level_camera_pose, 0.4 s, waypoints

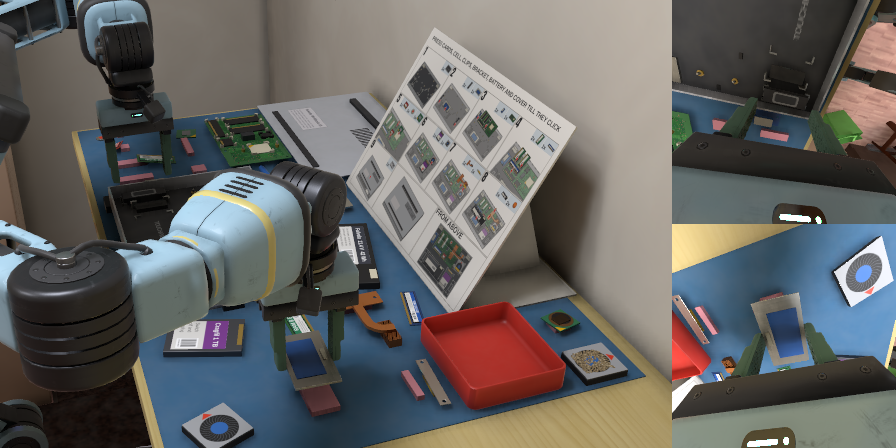R -29 677 868, 1 100 0, -96 1 -30, 55. L -311 672 1337, 1 100 0, -94 1 -35, 72. Base. Camera 734, 0 50 87, 100 -1 0
R493669467501600500404501470055 L422668584501600500406501465072 B500500500

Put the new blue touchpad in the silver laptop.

R478665489501600500405501470050 L422662609500600500406500466064
